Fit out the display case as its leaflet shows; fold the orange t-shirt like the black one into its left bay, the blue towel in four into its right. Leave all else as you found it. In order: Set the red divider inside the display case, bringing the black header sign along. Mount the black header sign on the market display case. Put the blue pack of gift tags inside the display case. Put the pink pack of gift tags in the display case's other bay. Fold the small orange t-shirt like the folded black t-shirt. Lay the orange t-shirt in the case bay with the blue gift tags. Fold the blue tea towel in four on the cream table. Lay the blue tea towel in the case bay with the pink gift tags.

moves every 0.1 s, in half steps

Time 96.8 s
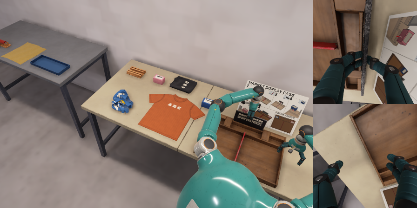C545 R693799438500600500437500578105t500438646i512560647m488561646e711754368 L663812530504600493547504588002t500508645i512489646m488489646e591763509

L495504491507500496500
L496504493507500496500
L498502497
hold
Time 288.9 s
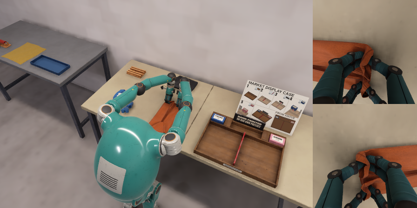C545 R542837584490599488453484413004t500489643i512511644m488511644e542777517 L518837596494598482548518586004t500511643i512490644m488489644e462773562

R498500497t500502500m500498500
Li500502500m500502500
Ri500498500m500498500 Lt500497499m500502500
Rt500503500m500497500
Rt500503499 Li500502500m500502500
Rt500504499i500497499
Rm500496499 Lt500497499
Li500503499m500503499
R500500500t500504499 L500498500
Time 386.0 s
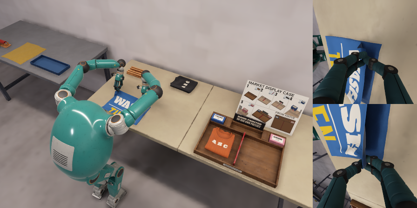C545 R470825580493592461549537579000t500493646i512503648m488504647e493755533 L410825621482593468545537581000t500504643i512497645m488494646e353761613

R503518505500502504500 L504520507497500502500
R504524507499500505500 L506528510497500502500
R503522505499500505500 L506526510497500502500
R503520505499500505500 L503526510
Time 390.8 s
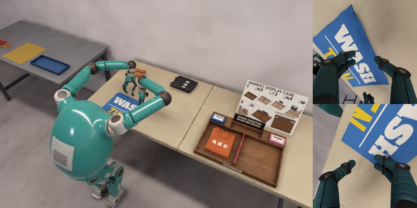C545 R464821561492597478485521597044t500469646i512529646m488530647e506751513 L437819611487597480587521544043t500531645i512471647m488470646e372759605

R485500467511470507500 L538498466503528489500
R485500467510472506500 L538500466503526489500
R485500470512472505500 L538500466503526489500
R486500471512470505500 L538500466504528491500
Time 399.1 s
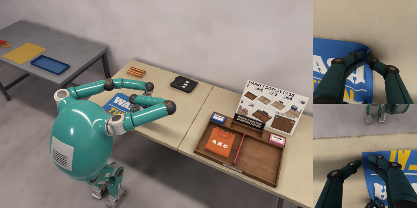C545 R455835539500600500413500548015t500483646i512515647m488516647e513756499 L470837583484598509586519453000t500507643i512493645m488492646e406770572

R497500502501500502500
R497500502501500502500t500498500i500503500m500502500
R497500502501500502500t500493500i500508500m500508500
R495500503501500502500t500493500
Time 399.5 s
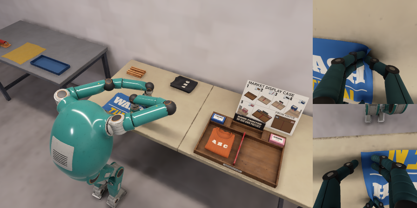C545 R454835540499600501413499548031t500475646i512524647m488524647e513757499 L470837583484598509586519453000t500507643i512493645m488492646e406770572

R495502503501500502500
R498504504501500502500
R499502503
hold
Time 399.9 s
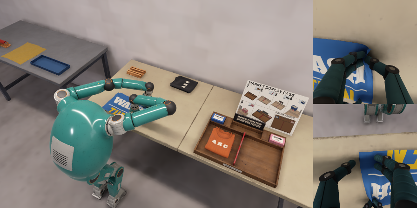C545 R453835540498600501413497548043t500469646i512530647m488530647e513757499 L470837583484598509586519453000t500507643i512493645m488492646e406770572

R500500500
hold
R500502500
R500506504
R502510508
R502512508
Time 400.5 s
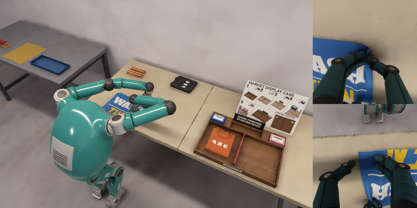C545 R453836541498600501413497548044t500469646i512530647m488530647e513758500 L470837583484598509586519453000t500507643i512493645m488492646e406770572

R502512508
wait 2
R501504502
hold
Rt500501500m500499500
Rt500504499i500497499m500497499
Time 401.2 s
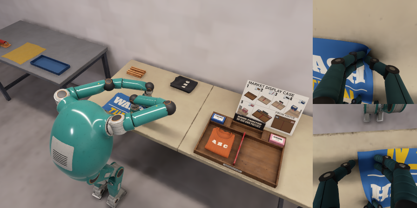C545 R453837542498600501413497548043t500469646i512529646m488529647e513759501 L470837583484598509586519453000t500507643i512493645m488492646e406770572

R499504503t500508498i500495499m500495499
R498504504501500502500t500510498i500493499m500493499
R497502502t500506499i500496500m500495500
R497502502t500506499i500494499m500494499
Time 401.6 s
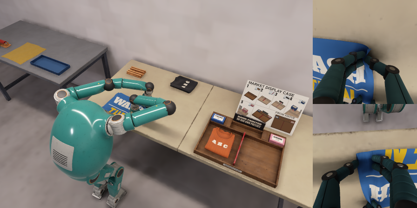C545 R453838542497600502413496548029t500478644i512524645m488524646e513759501 L470837583484598509586519453000t500507643i512493645m488492646e406770572

R497502502t500506499i500494499m500494499e496494509
R497500502t500506499i500494499m500494499
R497500502t500505499m500495499
Ri500496500m500495500
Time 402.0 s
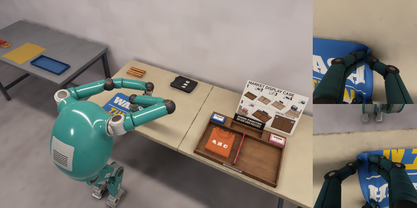C545 R452838543497600502413496548016t500484643i512517644m488517644e513758502 L470837583484598509586519453000t500507643i512493645m488492646e406771573

R497502502501500502500t500504500i500496500m500496500
R497500502i500496500
R497500502t500504500i500496500m500496500
R497500502i500496500m500496500
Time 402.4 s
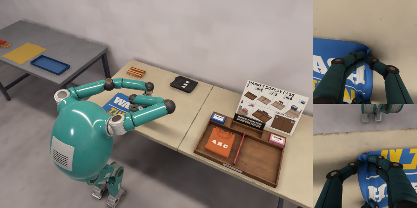C545 R451838543496600502413495548010t500487643i512514645m488514645e513758503 L470837583484598509586519453000t500507643i512493645m488492646e406771573

R497502502501500502500t500504499i500496500m500496500
R497502502t500504499m500496499
R495502503501500502500t500504499i500497499m500496499
R491502505503500505500t500504499i500497499
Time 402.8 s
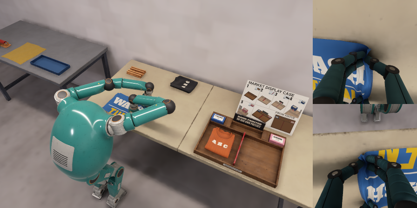C545 R450838544495600503413494548004t500489643i512511644m488511644e512758503 L470837583484598509586519453000t500507643i512493645m488492646e406771573

R490500506505500509500
Ri500497500m500497500
R498502501t500504499
hold
Rt500505499i500496499m500497499
Rm500496499
hold
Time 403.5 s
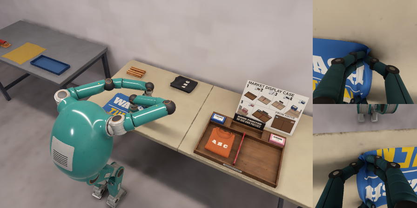C545 R449837545491600505413490548002t500490644i512510645m488509645e513759502 L470837583484598509586519453000t500507643i512493645m488492646e406771573

Rt500505498i500496499
Rt500506498i500495499m500496499
R500502500 L500500500
R500494500499500503500 L498492501499500498500
R498486501500500504500m500495499 L498484501498500497500
R498478501502500503500t500506498i500495498 L497478502497500495500
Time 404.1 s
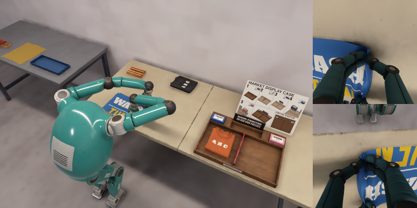C545 R449836545490599505413489548001t500491644i512509646m488508645e513758501 L470836584485598509586517452000t500507643i512493645m488492645e405769575

R497476502502500503500 L496476500
R497474502502500503500t500506498i500494498 L495474503496500498500
R495472503m500496498 L495472503496500498500
R491472505 L491472508498500497500
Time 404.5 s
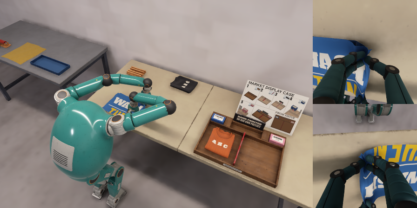C545 R448829545488599507413486548000t500492644i512509646m488507645e513755499 L469829584488599507587514452000t500507643i512493645m488493645e402765579

R486472508497500499500 L487470510498500497500
R482468513i500493498 L484468512
R479466512498500497500 L479468512499500498500
R476466514m500496499 L476466514499500498500
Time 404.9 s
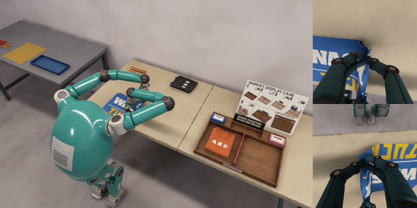C545 R444823547490599505413488548000t500492644i512509646m488507645e511752504 L465822586490599506587512452000t500507643i512493645m488493645e398760585

R474466515499500498500t500507497 L477466516497500499500
R483478510e489482518 L485480511497500499500
Rm500495498
L500500500
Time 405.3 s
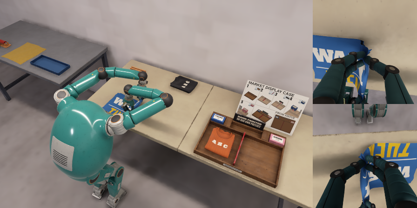C545 R441819549490599505413489548000t500492644i512509646m488507645e509749508 L462819588491599505587510452000t500507643i512493645m488493645e394757589

hold
Ri500493497
R495494503499500498500 L495494503
R484482512498500497500 L484482512500500496500
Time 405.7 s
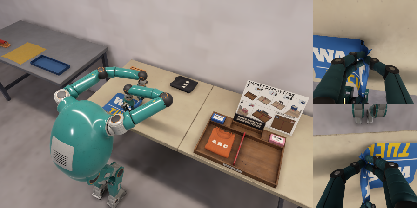C545 R440818550491599504413490548000t500492644i512509646m488507645e508749508 L462818589491599505587510452000t500507643i512493645m488493645e393757589

R470472520496500493500 L472472519498500492500
R464470521498502492500 L466470525496500493500
R462474522498502492500 L463476524496500493500
R464480521496500493500 L465480523496500493500
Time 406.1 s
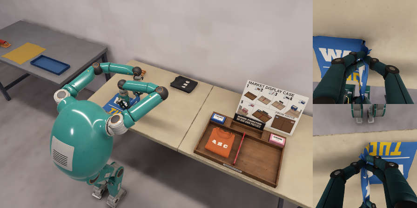C545 R433812554496600502413496549000t500492644i512509646m488507645e501745519 L454812593497600503587504451000t500507643i512493645m488493645e384753597

R462486522495500491500 L463484524496500493500
R459488524495500491500 L460488526495500491500
R457490525495500491500e444478551 L458490527495500491500i500505499
R457492525495500491500e443482549 L458492527493500492500e441494530
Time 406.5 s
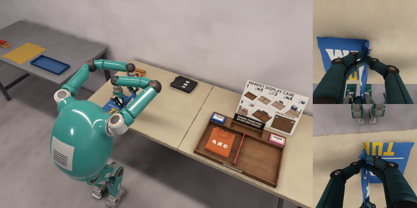C545 R424809559503600498413504549000t500492644i512509646m488507645e491741530 L446809599503600499587497451000t500507643i512493645m488493645e371752604

R458496522496500489500 L460494526492500491500
R457500522494500490500 L460498526494500490500m500505498
R459504524494500490500 L460506526494500490500t500494498
R460508526494500490500 L461508528494500490500
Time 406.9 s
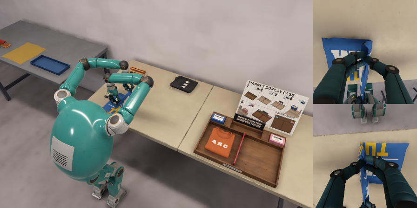C545 R416809564510599494413512549000t500492644i512509646m488507645e478740540 L438809603510599495587489452000t500507644i512494646m488493645e358752610

R459514524494500490500 L460514526494500490500i500505498
R457520522496500489500 L460518526494500490500
R459522521496500489500 L461522525494500490500
R462524522495500491500e435508528 L463522524494500490500
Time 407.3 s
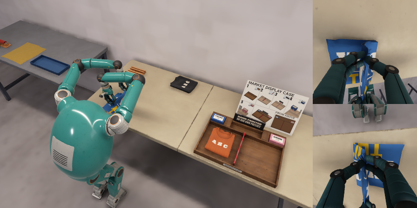C545 R406814570519598489415522548000t500491644i512509646m488507645e464742548 L428814609519598490585479452000t500507644i512493646m488493645e345756614

R465524520495500491500e438510525 L466524525494500490500
R467526519495500491500 L467526524492500491500
R466530517495500491500 L468528521493500492500
R468532516495500491500 L470530520495498491500
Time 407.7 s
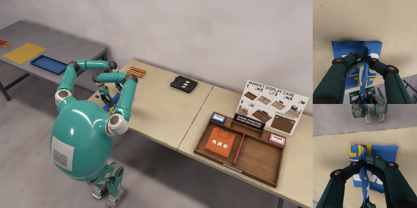C545 R399820574526595485417530547000t500491644i512509646m488507645e451746553 L421819614525596486584471454000t500507644i512493646m488493645e333761615

R470536515495498491500 L472536519495498491500
R470538515496498493500 L473538518495500491500
R477534511496500493500 L479532515496500493500
R490520506 L489518509
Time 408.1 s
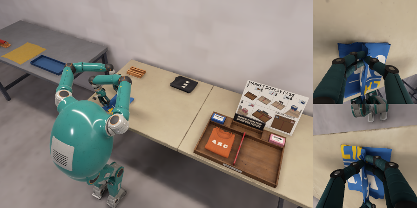C545 R394827577532593482419537545000t500491644i512509646m488507645e440752556 L416827617531594483582465455000t500507644i512493646m488493645e325766615

L499504503499500498500
R499500498 L503500501
R499500498
R497502499500500500500 L499502503
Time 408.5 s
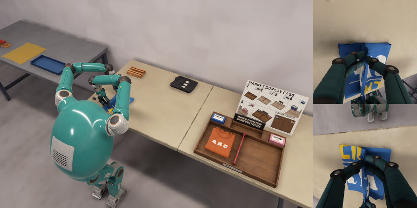C545 R394827577532593482419536546000t500491644i512509646m488507645e439753556 L416827617531593483582464455000t500507644i512493646m488493645e324766615

R494510501499500498500 L496508505500500496500
R493516504498500497500 L494516506499500494500e487502498
R491518505498500497500 L492518507497500495500
R490518503498500497500 L494518506497500495500
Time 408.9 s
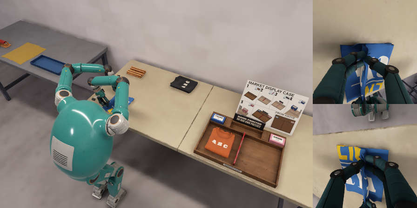C545 R392830578534592481420539545000t500491644i512509646m488507645e435755557 L414830618535592481580461455000t500507644i512493646m488493645e322767614

R490518503497500495500 L494520506497500495500
R491518505497498495500 L492516507497500495500
R489518504496498498500 L491518508497500495500
R492516502496500498500 L494514506497500495500
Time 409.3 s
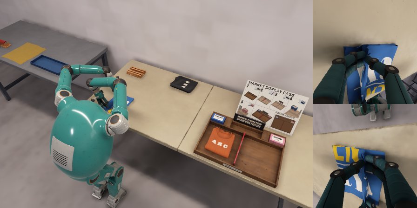C545 R390834579538590479421543544000t500491644i512509646m488507645e430759557 L412834619538590479579457456000t500507644i512493646m488493645e319770614

R496508500499500498500 L498508501
L501502502
hold
hold
R503500498t500507497i500494497m500496498 L504498500
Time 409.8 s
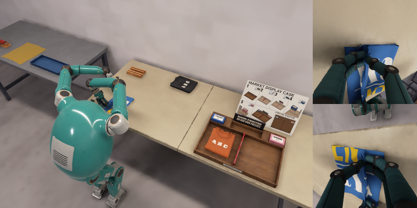C545 R390834579538590479421543544000t500491644i512509646m488507645e429760557 L412835619539590479578456456000t500507644i512493646m488493645e318771614

R505498497t500502499i500498499m500500499 L508496498t500499499i500501499m500501500
R507496496t500495500i500505500m500507501 L510496497t500507501i500493501m500494501
R507496496t500494501 L510496497
R507496496t500487501i500512501m500512502 L507496496t500514501i500487501m500487501
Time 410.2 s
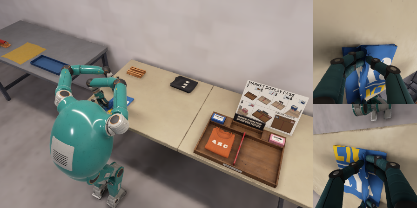C545 R391834579538590479421543544006t500488645i512511646m488511646e430759557 L413834619539590479578456456005t500512645i512489646m488489646e319771614

R507496496t500494501i500506501m500506501 L507496496t500505501i500495501m500495501
R507496496t500491500i500509500m500509500 L507496496t500510500i500490500m500490500
R505498497t500497500i500504500m500504500 L507496496t500504500i500496500m500496500
R505498497t500494500i500507500m500507500 L504498495t500507500i500493500m500493500
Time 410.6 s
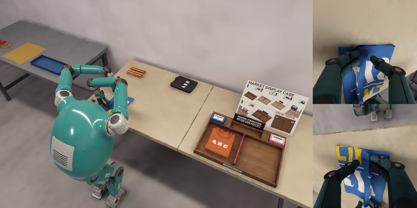C545 R392833578538590479421543544025t500478645i512521646m488521647e432758557 L415833618539590479578456456025t500522645i512480647m488480646e320770614

R506498499t500496500 L502498496m500495500
R503498501
R500498500e497492499
L500500500
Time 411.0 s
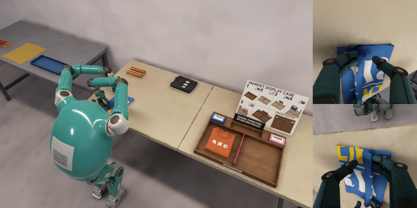C545 R393833578538590479421543544034t500474645i512525647m488525647e433757557 L415833617539590479578456456033t500526646i512475647m488475647e320771614

hold
hold
hold
R499500503502500508500t500497500i500503500m500503500 L497498502505500509500t500503500i500496500m500497500
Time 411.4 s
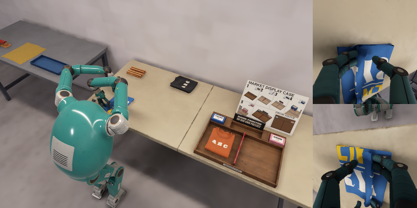C545 R393833578538590479421543544034t500474645i512525647m488525647e432757557 L415833617539590479578456456034t500526646i512475647m488475647e320771614

R496498505507500517500 L495496503510500517500
R496496505511500519500t500497500 L497496502511500519500t500503500
R498496504511500519500t500496500i500503500m500503500 L496496500509500520500t500503500i500497500m500497500
R497496502511500519500t500495500i500504500m500504500 L495496503509500520500t500504500i500496500m500496500
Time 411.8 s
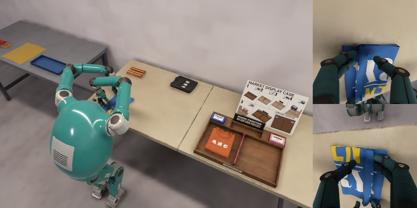C545 R392832579526595486416530546041t500470645i512528647m488528647e440755557 L413832618526595485583470454041t500529646i512471647m488472647e325767615

R497496502511500519500 L497496502512500521500
R498496501509500520500t500495500i500505500m500506500 L498496501512500521500t500506500i500495500m500494500
R498496501509500520500i500504500 L498496501511500519500
R500496500511500519500m500503500 L501496502511500519500t500503500m500497500
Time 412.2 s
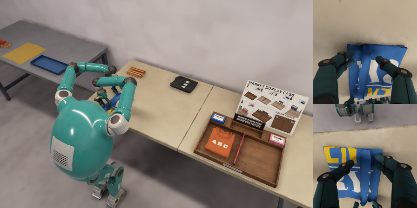C545 R391831579512599493413513548051t500465645i512533647m488534647e450755555 L412831619512599493587487452051t500535646i512467647m488466647e332764615

R500496500511500519500t500497500i500504500m500503500e542492489 L502496499511500519500t500503500i500496500m500497500
R502496499509500520500t500497500m500503500 L502494499511500519500m500497500
R502496499509500520500 L502494499511500519500
R502496499511500519500 L502498499512500521500
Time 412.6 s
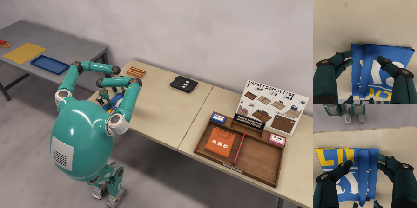C545 R390831579499600500412499548057t500462645i512536647m488536647e459754553 L412830619499600500588501452057t500537646i512464647m488464647e341762615

R502496499510500517500 L503496498511500519500t500501500
R502498499507500512500 L502498499507500512500
hold
hold
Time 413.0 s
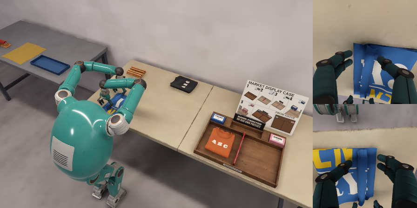C545 R391830579488599507413486548058t500462645i512537647m488537647e465755551 L413830619488599507587514452058t500538646i512463647m488463647e346760614

hold
R509500495504500507500t500504500i500496500m500496500 L510500497504500507500t500496500i500505500m500504500e525494495
R518502492508500514500t500512500i500488500m500488500 L519502496508500514500t500488500i500512500m500512500e551490489
R523502491511500519500t500512500i500488500m500488500 L524500493511502519500t500488500i500513500m500512500
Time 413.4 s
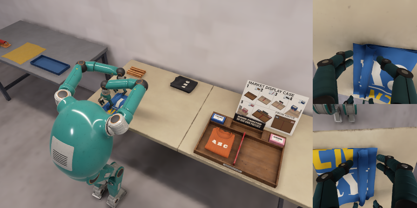C545 R392830578483598509414481548051t500466646i512533647m488534647e470756549 L414830618483598509586520453050t500534646i512467647m488467647e351759613

R518502492509500520500t500502500i500498500m500498500 L519502493511502519500t500498500i500502500m500502500
R514502492509500520500t500505499i500495499m500495499 L514502496511500519500t500494499i500505499m500505499
R510502494510500517500t500501500i500498500m500498500 L512502497512500516500t500498500i500502500m500501500
R509504495510500517500t500506499i500495499m500495499 L510504497512500516500t500494499i500506499m500505500
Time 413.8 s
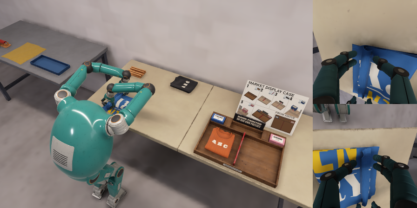C545 R395830577469594517418465546036t500473645i512526646m488526647e481760544 L418830617469594517582535454035t500526645i512475647m488474646e363759609

R505508497510500517500t500508498i500494498m500494498 L507508496510500517500t500499500i500502500m500502500
R504514500510500517500t500501500i500499500m500499500 L505514497510500517500t500497499i500503499
R503516498509500516500t500503500i500497500m500497500 L503516498509500516500t500501500i500499500m500501500
R503512498505500509500t500497501i500502501m500501501 L502512499505500509500
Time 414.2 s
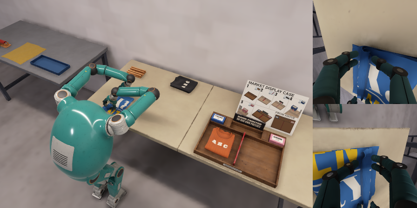C545 R396832577459588523423453543028t500477644i512523646m488523646e488766539 L418832617459588523577547457030t500524645i512477646m488476646e372761606

Rt500498501
hold
hold
R493502504 L495500503
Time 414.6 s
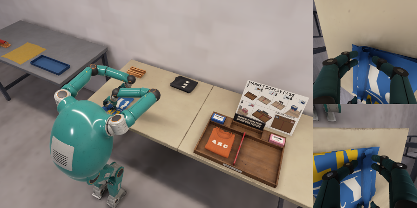C545 R396833576457587524424451542031t500475645i512524646m488523646e489766538 L418833617457587524576549458032t500525645i512476646m488476646e373762605

R488502507501500502500 L490502506501500502500
R486502508m500501500 L486502508
R485502506 L484500509
R485500506 L484500509
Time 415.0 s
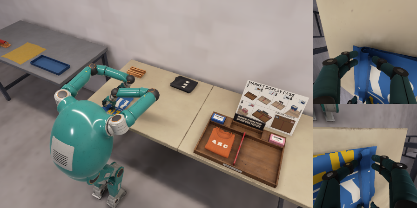C545 R393834578456587524424450542031t500475646i512524646m488524646e487768540 L416833619456586525576550458032t500525645i512476646m488476646e370761607

R486500508 L486500508t500500501
R486500508e485494511 L486500508
R486498508 L486500508t500499501
R484498509 L486500508
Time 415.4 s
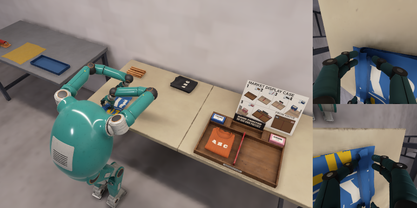C545 R390833579456587524424450542031t500475646i512524646m488524646e484767542 L413833620456587525576550458032t500525646i512476646m488476646e367761608

R484498509 L486498508
R486496508 L486496508
R488496507 L486496508
R488494507 L486494508t500500499
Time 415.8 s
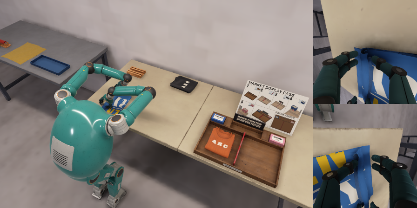C545 R387833581456587524424450542031t500475646i512524646m488524646e481767544 L410833622456586525576550458031t500524646i512476646m488476646e364760609

R488494507 L488494507
R491496505 L493496504
Lt500501500
hold
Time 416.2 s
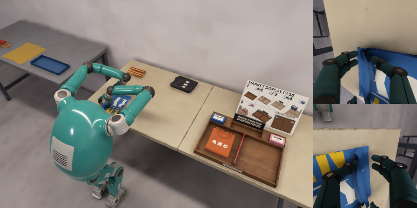C545 R385832582456587524424450542031t500475646i512524646m488524646e479767545 L408832623456587525576550458031t500524645i512476646m488476646e363759610

hold
hold
hold
hold
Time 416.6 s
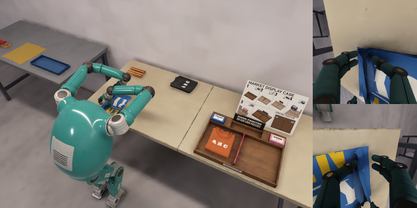C545 R385832582456587524424450542031t500475646i512524646m488524646e479767545 L408832623456586525576550458032t500525645i512476646m488476646e363759610

hold
hold
hold
hold
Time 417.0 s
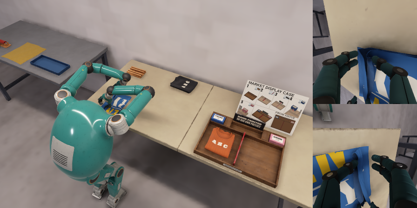C545 R385832582456587524424450542031t500475646i512524646m488524646e480767545 L408832623456586525576550458032t500525645i512476646m488476646e363759610

hold
R496496500 L494496501
R491490501500498500500 L488494503
R488488503 L487492505
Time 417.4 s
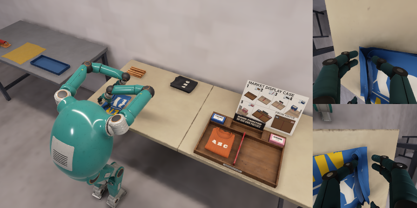C545 R384831582456587524424450542031t500475646i512524646m488524646e479766546 L406831623456586525576550458032t500525645i512476646m488476646e361759610

R487490505 L488494507
R488494507 L488496507
R488498507 L488500507
R486500508 L486502508
